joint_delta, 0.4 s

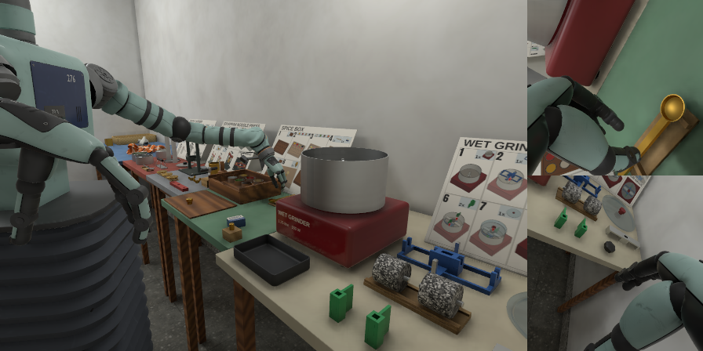R joints 30 140 -57 138 83 -13 46, 310 -428 261, 0 0 -100, 100 0 0, 81, tips 13 -10 103, 18 89 104, 3 90 105. L joints 44 46 -32 58 101 -62 -50, 604 341 63, 22 13 -97, -51 86 0, 12, tips 13 -22 104, 13 -56 105, 6 -36 62. Torso joints 301. Base. Camera 445 -671 364, 10 97 -24, 99 -10 -2

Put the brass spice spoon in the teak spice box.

R500500499500500501499500 L504480500472493512477501t501499500i500500500m500500500 B500500500
